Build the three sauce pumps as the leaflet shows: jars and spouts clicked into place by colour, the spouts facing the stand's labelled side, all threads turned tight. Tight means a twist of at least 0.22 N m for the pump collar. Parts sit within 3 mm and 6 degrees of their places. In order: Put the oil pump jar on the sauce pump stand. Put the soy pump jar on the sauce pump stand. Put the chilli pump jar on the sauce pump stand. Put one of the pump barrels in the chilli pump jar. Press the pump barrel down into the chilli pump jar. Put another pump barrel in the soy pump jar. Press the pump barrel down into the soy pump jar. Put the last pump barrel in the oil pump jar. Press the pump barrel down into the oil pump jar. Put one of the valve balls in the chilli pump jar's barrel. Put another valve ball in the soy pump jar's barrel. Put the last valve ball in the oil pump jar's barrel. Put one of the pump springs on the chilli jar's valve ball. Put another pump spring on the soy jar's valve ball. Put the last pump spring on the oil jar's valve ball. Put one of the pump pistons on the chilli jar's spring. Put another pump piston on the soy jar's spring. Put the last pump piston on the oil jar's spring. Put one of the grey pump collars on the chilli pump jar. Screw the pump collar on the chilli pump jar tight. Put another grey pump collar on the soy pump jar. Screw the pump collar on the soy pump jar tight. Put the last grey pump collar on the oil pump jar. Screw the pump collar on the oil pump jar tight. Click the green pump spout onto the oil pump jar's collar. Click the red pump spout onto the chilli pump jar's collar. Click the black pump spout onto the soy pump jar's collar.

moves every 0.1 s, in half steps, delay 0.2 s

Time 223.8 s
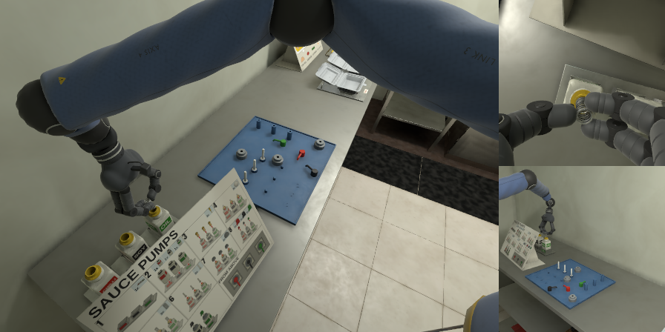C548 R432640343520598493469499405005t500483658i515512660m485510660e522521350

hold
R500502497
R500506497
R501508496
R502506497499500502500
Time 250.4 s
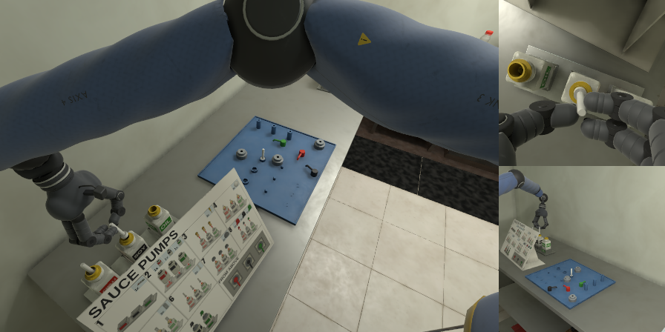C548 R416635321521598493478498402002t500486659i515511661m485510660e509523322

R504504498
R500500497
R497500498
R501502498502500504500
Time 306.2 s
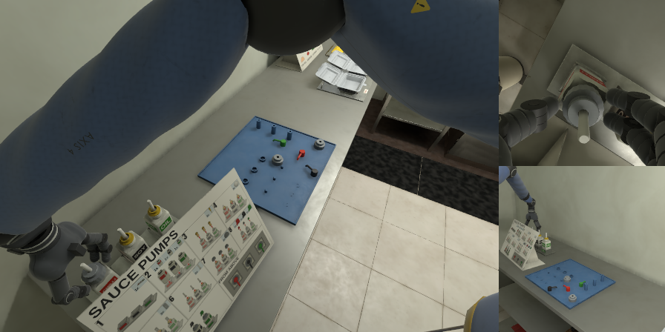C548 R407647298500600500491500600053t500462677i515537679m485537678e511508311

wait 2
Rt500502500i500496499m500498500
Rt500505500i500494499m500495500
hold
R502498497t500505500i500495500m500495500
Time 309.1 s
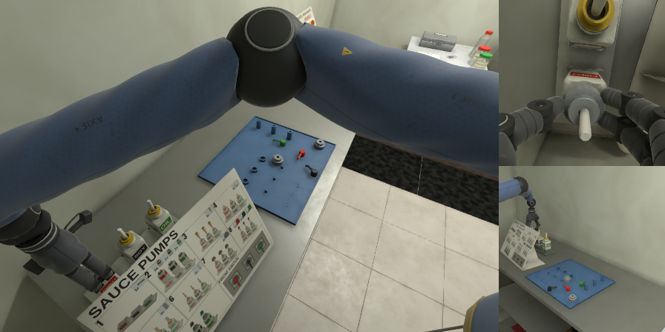C548 R406648299500600499578500437038t500469677i515530678m485529678e509536330

R506494502502606501500
R507494500500606500500
R503496500500606500500m500489497
R501496498500606500500
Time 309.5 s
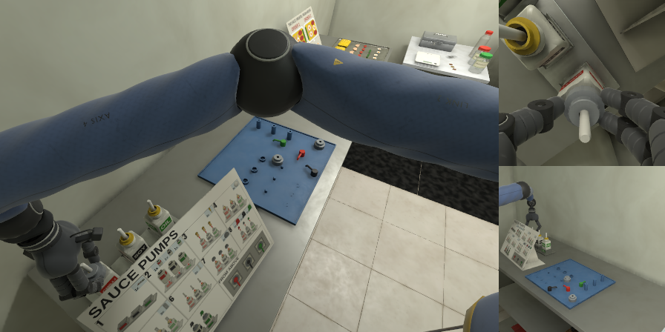C548 R407647300499600500512500401038t500470676i515530678m485532678e510542333

R500498497502604501500i500493498m500486496e494524488
R500498497502604501500
R501498498502602501500e493510485
R500498500500602500500e495506489
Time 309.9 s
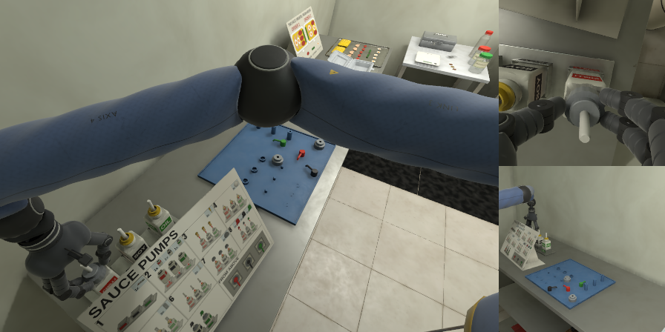C548 R408647299500600500442500419037t500470676i515529678m485532678e509547333

R501498498500602500500e495506489
R503500500500602500500m500489497
R503500495502602501500
R503500500502594501500e497496490
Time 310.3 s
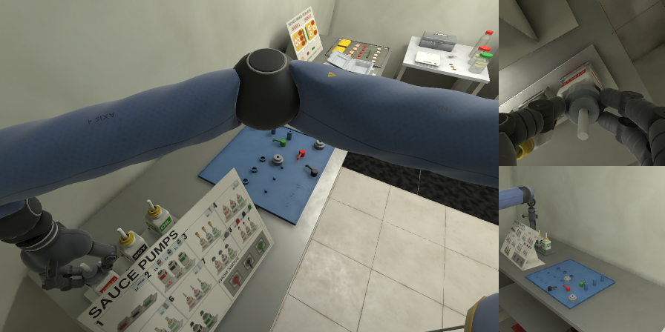C548 R407647299500600500403500477037t500470676i515529678m485531678e509548333

R504500498500576500500e496484488
R504498501500554500500e496482488
R503498500500528500500
hold
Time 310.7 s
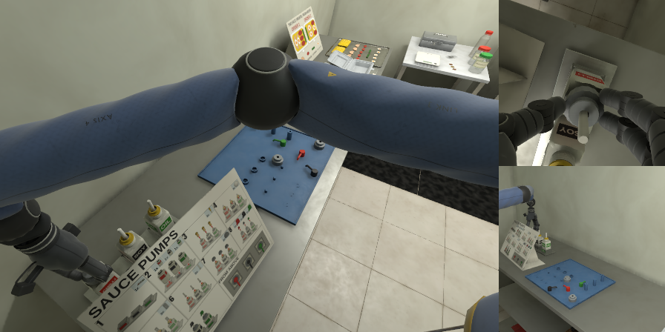C548 R407647299501600500407501536038t500470676i515530678m485531678e509545332

hold
hold
hold
R503498500502518501500e495500489
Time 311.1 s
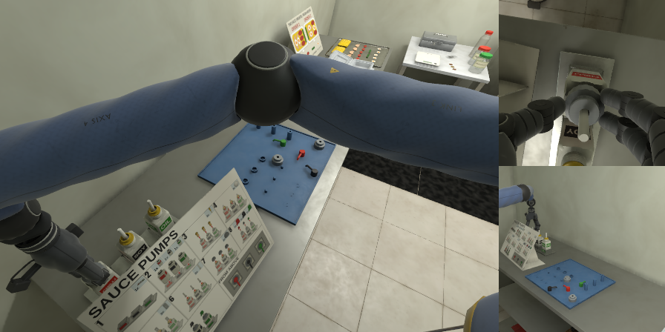C548 R407647299501600500409501542038t500470676i515530678m485531678e509544332

R503498500502534501500e496488488
R503498500500538500500e498484489
R504498501500534500500e499490492
R506498502500522500500
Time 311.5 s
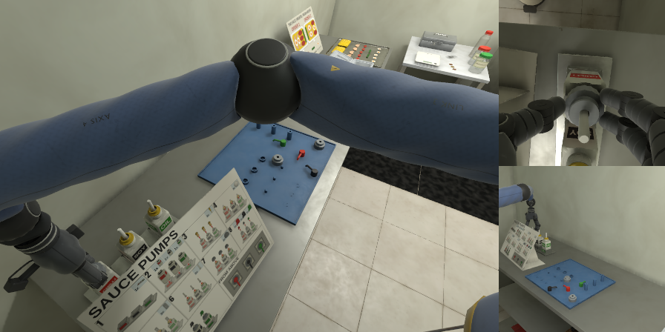C548 R407647298500600500415500552037t500470676i515529678m485531678e509542331

hold
hold
hold
Rt500508498i500494499m500491498
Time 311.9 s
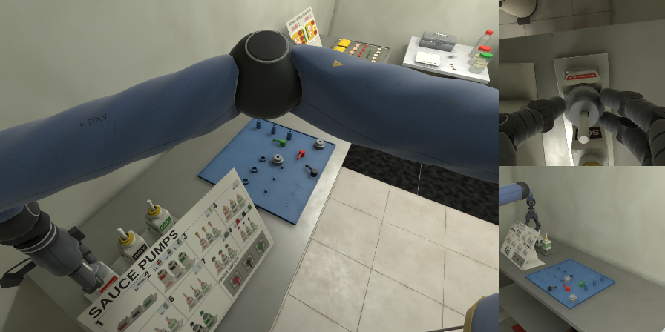C548 R407647298500600500423500564038t500470676i515529678m485531678e509540331

Rt500503499i500498499m500497499e497498490
Rt500499500i500501500m500501500
Rt500498500i500502500m500502500
Rt500497500i500503500m500503500
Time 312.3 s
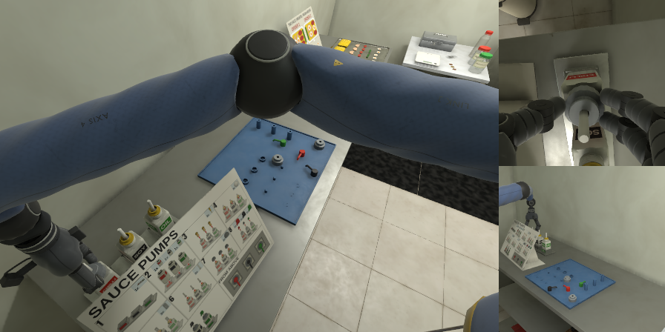C548 R407647298500600500424500565039t500469676i515530678m485532678e509539331

Rt500496500i500503500m500504500
Rt500493500i500507500m500505500
Rt500494500
Ri500503500
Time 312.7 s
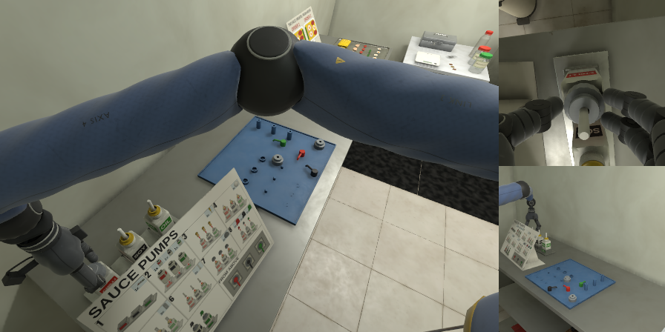C548 R408647299500600500424500565047t500465676i515534678m485535678e509539331

hold
R502494497e495498487
R501480498e498480486
R501460498e499466484
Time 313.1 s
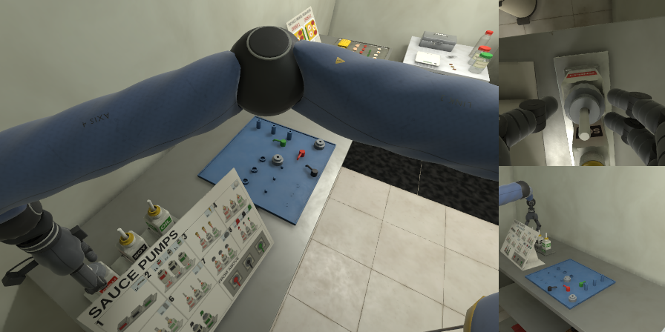C548 R408647299500600500424500565055t500460676i515539678m485538678e509539331

R502436497e501448481
R504424498e504442481
R505426503
R512444514500498500500
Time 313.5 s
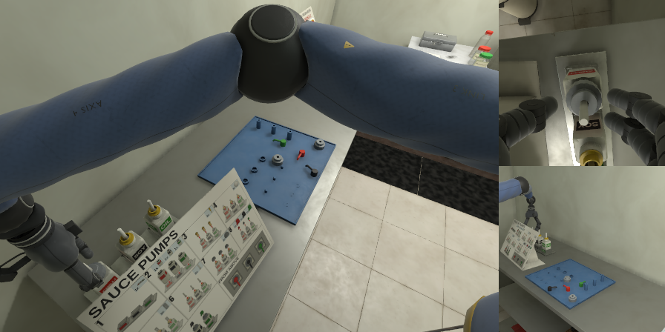C548 R408638299500600500424500565055t500460676i515538678m485538678e511527330

R527462538501492498500
R544474566501488498500e532464555
R560480589500482500500e549448576
R570482601498478499500e559450586
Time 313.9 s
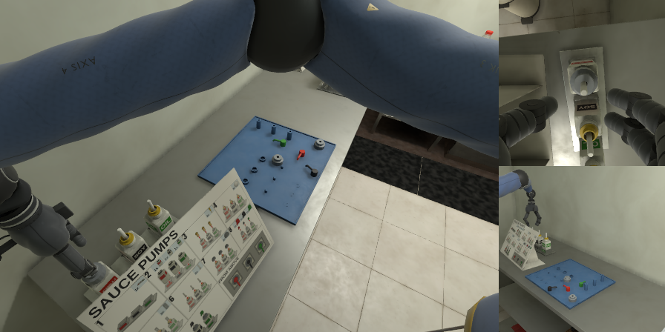C548 R411628304500600501421500562055t500460676i515538678m485538678e516519337

R574484606498474499500
R575488605498472499500
R576494603500470497500e564480582
R579498600501468498500e566478576
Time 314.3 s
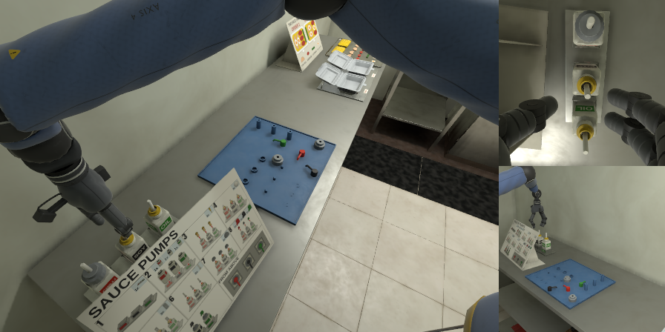C548 R425625325500600500412500548055t500460676i515538678m485538678e530510357

R582504595501464498500e571490580
R587510591501464498500e574500582
R590514591500464497500e575502578
R591516589500462497500e577500572
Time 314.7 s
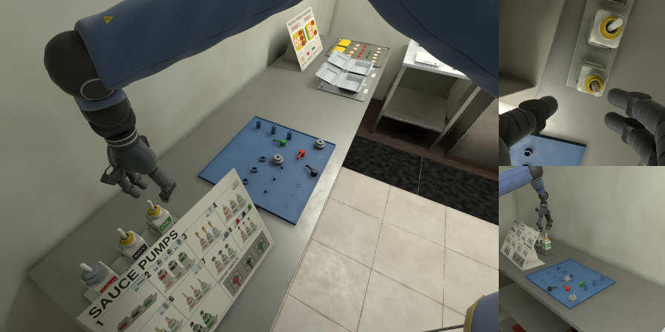C548 R442626346500600500403500525055t500460676i515538678m485538678e546506375

R592522585500462497500e577498564
R594524581501462498500e578500560
R594524579500460500500e583512563
R597528578498460499500e587536571
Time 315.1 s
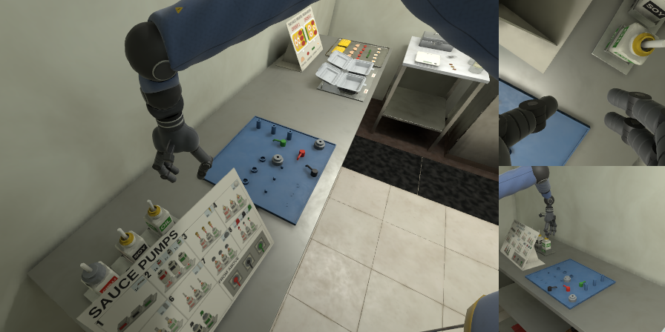C548 R461630365500600500400500498055t500460676i515538678m485538678e564505389

R598532579500462497500e589532565
R598534577501462498500e583520552
R596532573501464498500e582512543
R597532574501464498500e583516542
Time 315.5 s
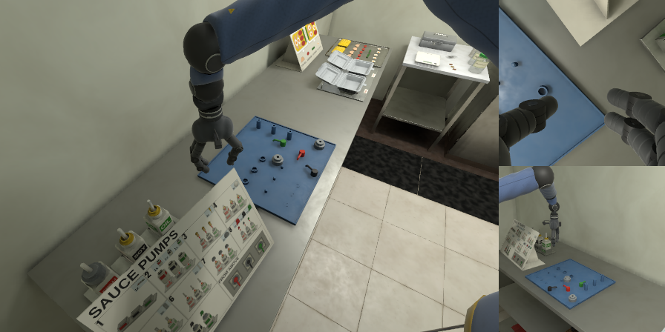C548 R481637382500600500405500470055t500460676i515538678m485538678e583509403

R594530574500466500500e584514537
R594532571500468500500e587530540
R596532573501470498500e596566548
R597534574501472498500e606588551
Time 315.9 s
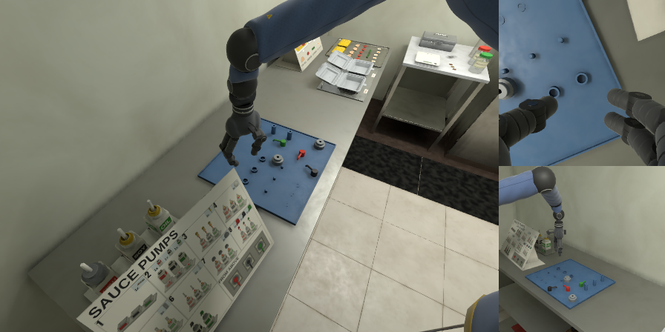C548 R501644398499600500416499446055t500460676i515538678m485538678e602512411

R594538574501474498500e600572539
R587542567501476498500
R569544551501482498500
R552544537500488500500e550554516
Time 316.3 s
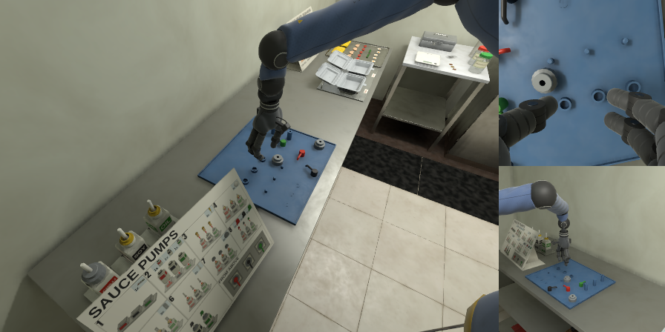C548 R521652414500600500428500430055t500460676i515538678m485538678e623525419

R530536524500492500500e531550512
R516528512e513534506
R504512501503498500500
R502502497
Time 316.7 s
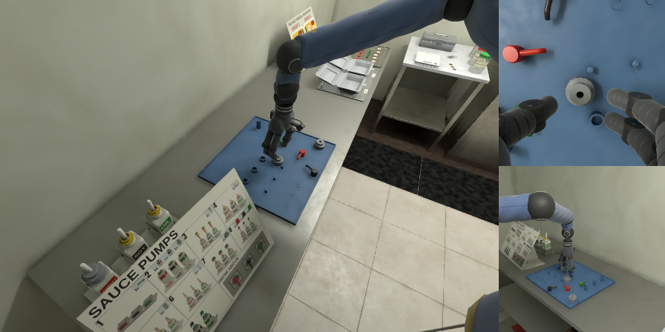C548 R530661422500600499435499424055t500460676i515538678m485538678e630534422

hold
R502496497500500500500
R501498498
R500510497
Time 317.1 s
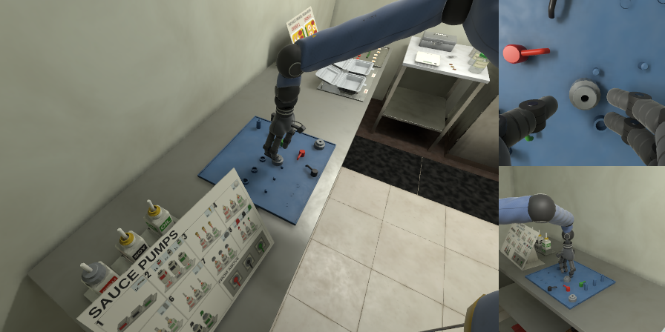C548 R531663422500600501435500424055t500460676i515538678m485538678e631534422

R498524496
R500538497499500502500
R501544498
R503538500
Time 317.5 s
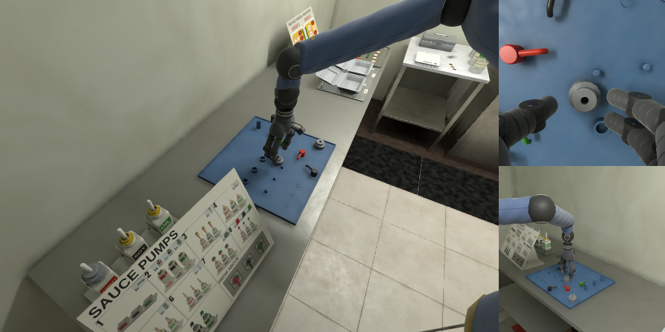C548 R530667422500600500435500424055t500460676i515538678m485538678e629536422

R500524497
R501508496e499516502
Re503516502
R502498497
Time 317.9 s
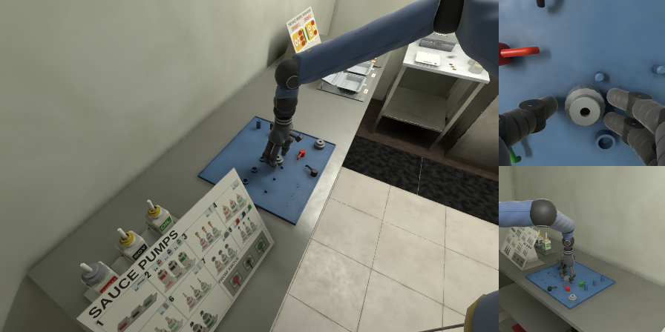C548 R530674422500600500435499424055t500460676i515538678m485538678e628540422

hold
hold
hold
R500494497
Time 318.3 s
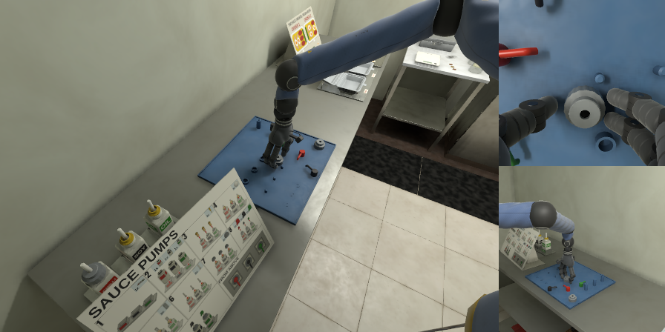C548 R531674422499600500435499424055t500460676i515538678m485538678e629541423

R500494497
hold
R500496497
hold
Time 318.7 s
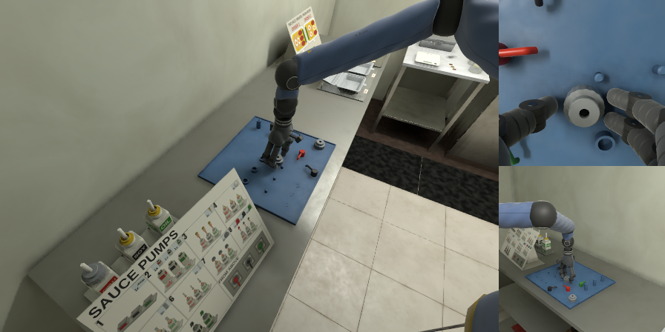C548 R530674422499600500435499424055t500460676i515538678m485538678e629541423

hold
Rt500505500i500495500m500495500
hold
Rt500505500i500495500m500495500
Rt500505500i500495500m500495500
Rt500505500i500495500m500495500
Rt500505500i500495500m500495500
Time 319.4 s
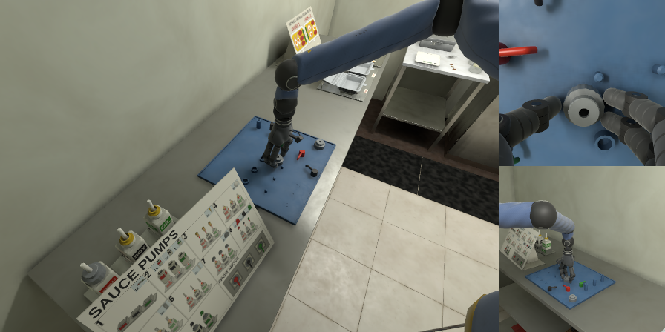C548 R530674422499600500435499424045t500466676i515533678m485533678e629541423

Rt500501500i500499500m500499500
Rt500505499i500496499m500497499
Rt500510497i500492498m500493498
Rt500514496i500490497m500491497
Rt500513496i500490497
Rt500513496i500489497m500490498
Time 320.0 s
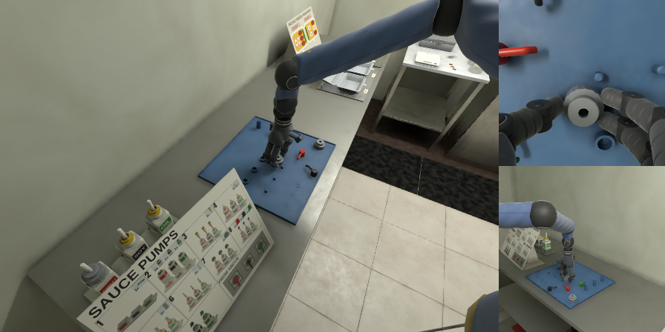C548 R530674422499600500435499424039t500469676i515531678m485530678e629541423

hold
hold
R500478497500496500500
R496458492500492500500
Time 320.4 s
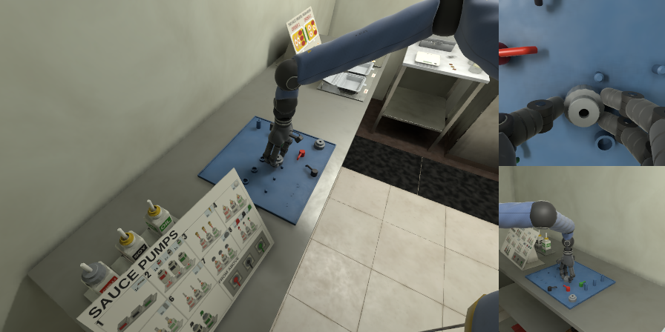C548 R530674422499600500435499424038t500469676i515530678m485530678e629541423

R480438476500476500500e486470495
R461428458500458500500e463460491
R438424442501440498500e439454486
R428430429501428498500e427456482
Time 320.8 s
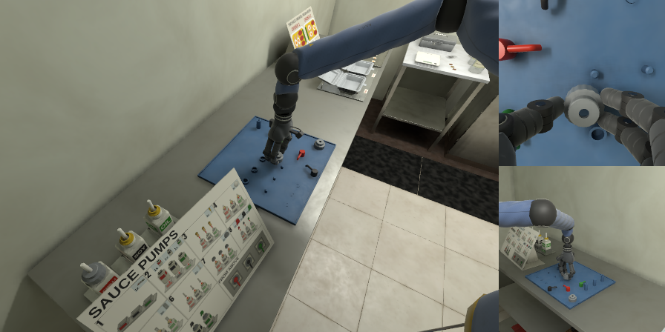C548 R528665419499600499445499417038t500469676i515530678m485530678e627535422

R426440425498420499500e423458480
R430446429498418499500e423462477
R434452434500420500500e427462475
R437454436500420500500e431462473
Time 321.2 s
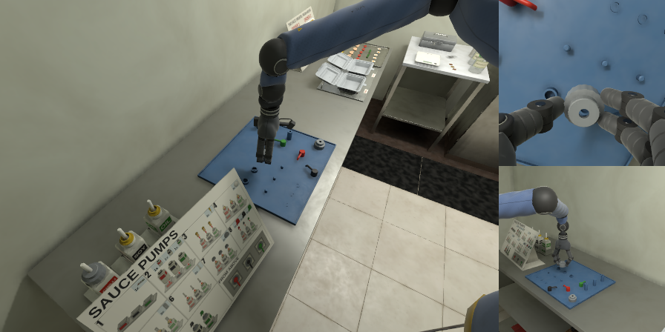C548 R513652405500600499494499400038t500469676i515530678m485530678e612525417

R441458438498420499500e432464471
R440460440498420499500e433466470
R440462440499420502500e435464467
R441466441499420502500
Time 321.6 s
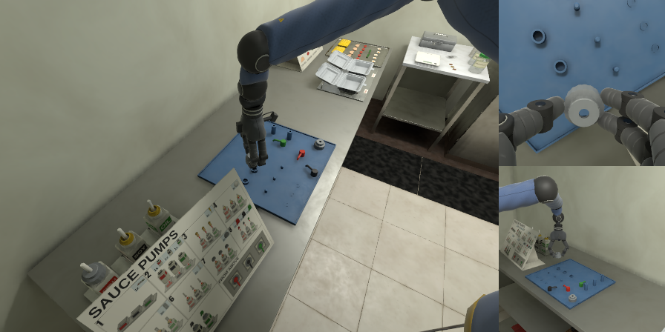C548 R500643393500600499550499413038t500469676i515530678m485530678e597516411

R444466441500420500500
R444468441500420500500
R444470441500418500500e437468458
R443474442499418502500e438466453
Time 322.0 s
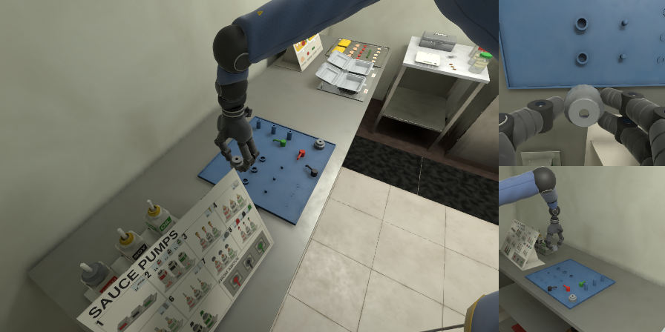C548 R487637381501600499589499455038t500469676i515530678m485530678e584509403

R441474441499420502500e438472453
R442476440500422500500e441502466
R441478438502420501500e439506464
R441484438500420500500
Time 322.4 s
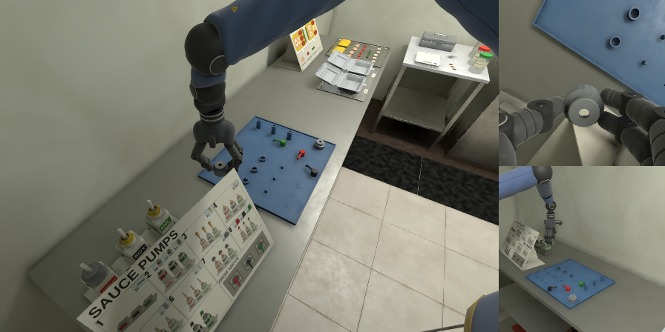C548 R475632369501600499599500512038t500469676i515530678m485530678e571503394

R436480438499420502500
R437482433499420502500
R434486431500418503500
R432490430502418501500e428480422
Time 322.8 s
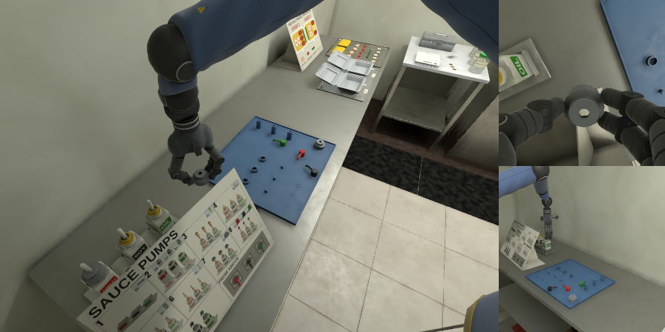C548 R462628357500600500576500565038t500469676i515530678m485530678e558500383

R427492426502420501500e427492424
R422490423502420501500e426512431
R420492419500422500500e426516425
R419494418499428502500e428508412
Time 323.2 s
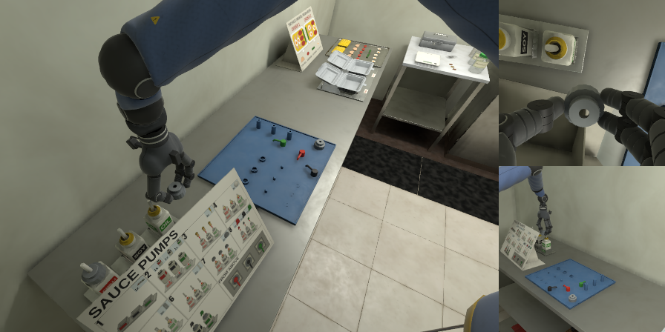C548 R447627342500600501527499596038t500469676i515530678m485530678e544497367

R427498426500442503500e437506416
R442500440500458503500
R463506459500474503500
R480508476499484502500
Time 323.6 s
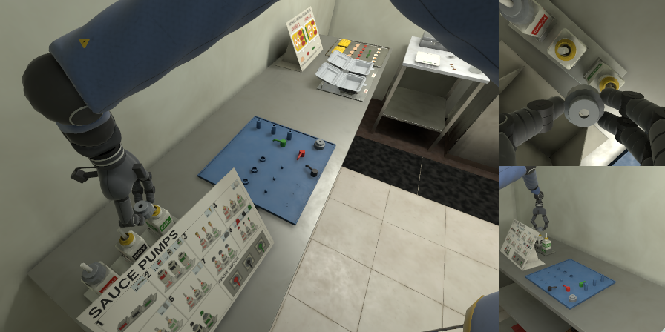C548 R431626327500600500480499598038t500469676i515530678m485530678e531498350

R493504490
R498500496502498501500
R501498496502500501500
hold
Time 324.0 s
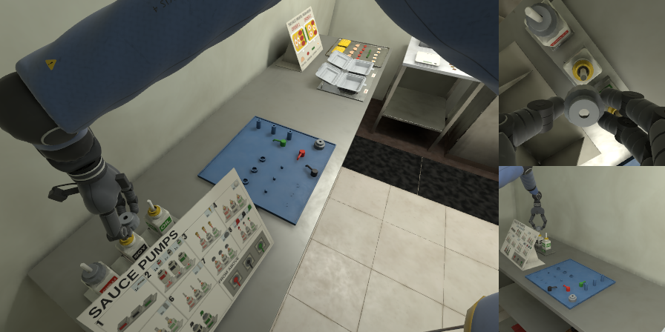C548 R427628323499600500470500595038t500469676i515530678m485530678e529499347

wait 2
R501498498
hold
R502498497
R502498497
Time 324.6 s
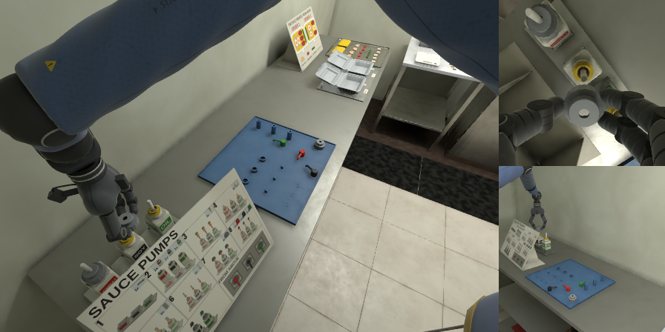C548 R427628322499600500470499595038t500469676i515530678m485530678e529499347

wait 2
R486498492
R472502488501500498500
R467518484
R470534486
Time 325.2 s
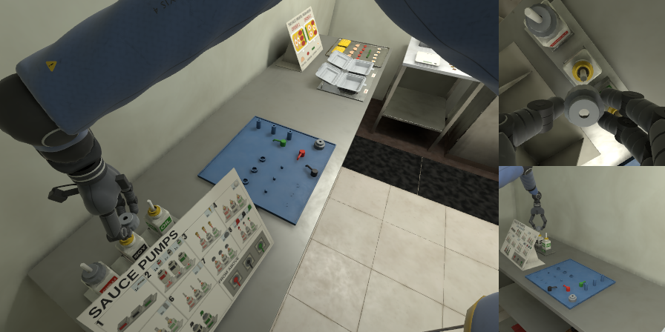C548 R425628322499600500470499595038t500469676i515530678m485530678e527500344

R483542490
R493538495502500501500
R502534497
R504528498
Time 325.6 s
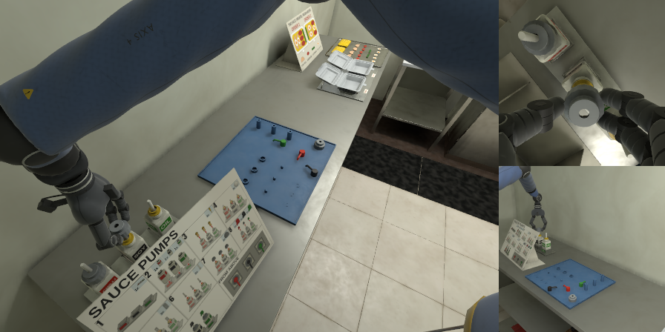C548 R420635320500600501470499595038t500469676i515530678m485530678e522506341

R502524497
R501522496
R501516496
R501510498
